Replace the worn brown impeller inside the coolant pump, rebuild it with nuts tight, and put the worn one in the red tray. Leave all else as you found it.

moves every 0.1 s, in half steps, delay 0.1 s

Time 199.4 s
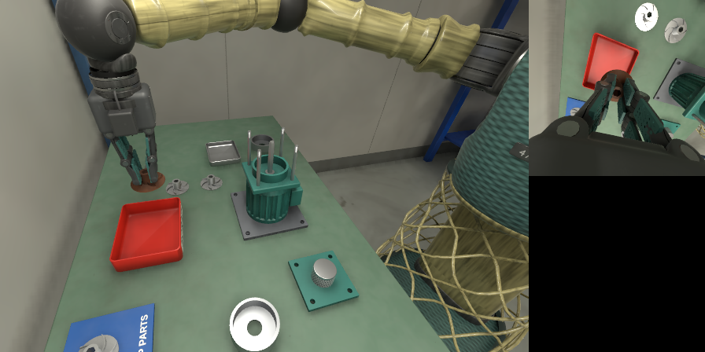C538 R447579338501600501595499532015e514517437

R483600491498504502500e493542487
R494584495e496536494
R500564500e496530498
R500532500e498518500
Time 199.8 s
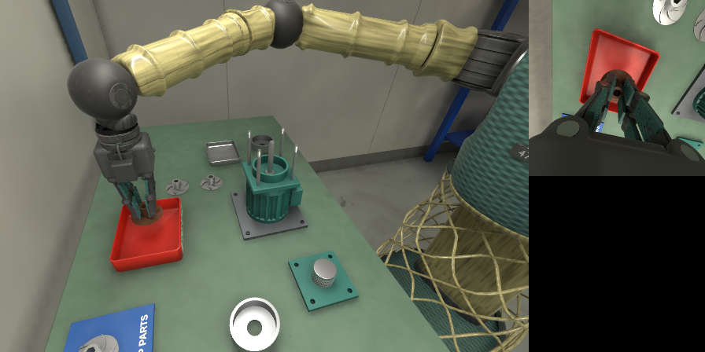C538 R444597337500600500595500530015e513524435

R502512500
hold
hold
R502516500
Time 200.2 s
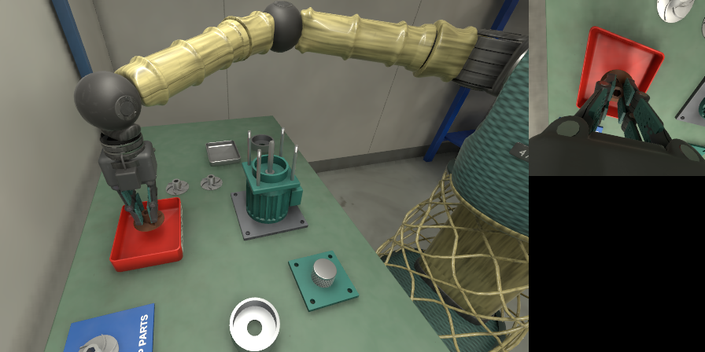C538 R445598337500600500595500530015e513525435

R502536498
R500546498
R500544498
R502536500e498520496
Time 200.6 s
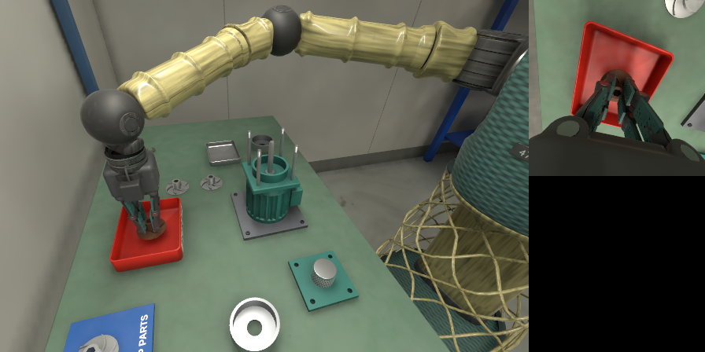C538 R444607337500600500595500530015e513528434

R502524500e500516502
R502512500e500508502
Re500506502
hold
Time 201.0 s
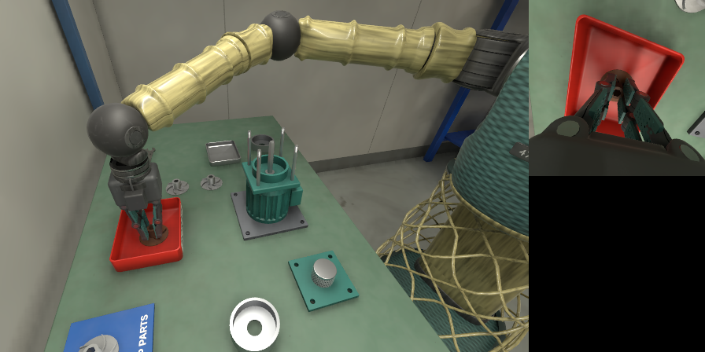C538 R445610337500600500595500530015e512531434

R500502500
hold
Re499476492
R500502498e501452486
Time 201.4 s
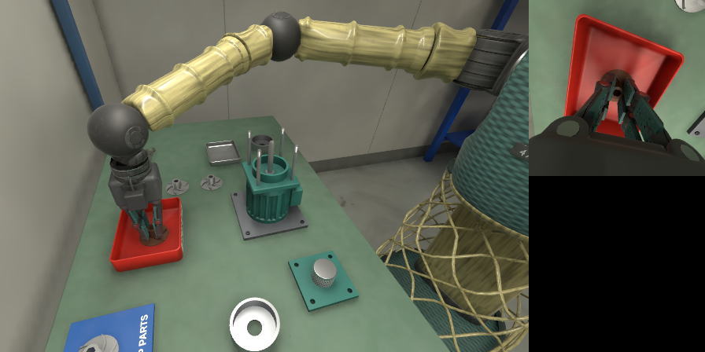C538 R445610337500600500595500530015e512529434

Re500450482
R502502498e500450478
Re502450478
Re504448476
